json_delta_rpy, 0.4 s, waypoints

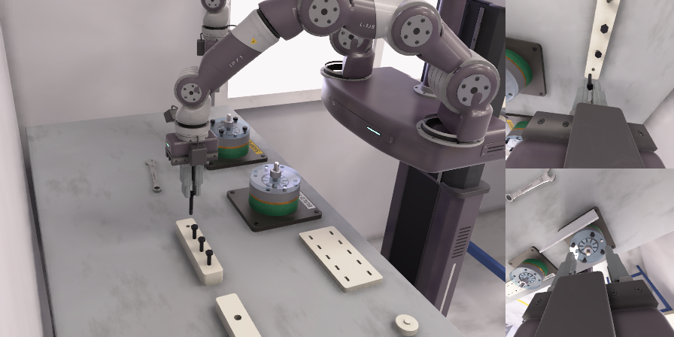R 348 -379 1053, 0 0 -100, -33 -94 0, 56. L 534 -7 967, 1 0 -100, 100 0 1, 12. Base. Camera 829 889 1527, -38 -79 -47, -91 41 6

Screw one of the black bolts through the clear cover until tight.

{"right": {"position": {"x": -0.5, "y": -0.3, "z": 0.1}, "rotation": {"roll": 0.0, "pitch": -0.1, "yaw": 0.0}}, "left": {"position": {"x": -125.7, "y": -55.0, "z": 38.0}, "rotation": {"roll": 0.0, "pitch": 0.5, "yaw": 21.5}, "grip": 0.00}}
